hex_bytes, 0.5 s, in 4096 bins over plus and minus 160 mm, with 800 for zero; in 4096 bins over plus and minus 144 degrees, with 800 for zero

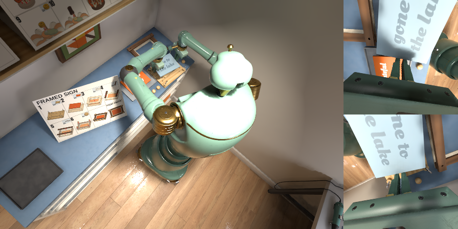R 314 1115 888, 0 100 0, -60 0 80, 6. L 156 1117 768, 1 100 1, 61 0 -80, 6. Base. Camera 1986, 23 90 37, 97 -24 0

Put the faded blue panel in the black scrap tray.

90979A8047FE7FF850EDB6F877D7F57FF800851ECD800800800
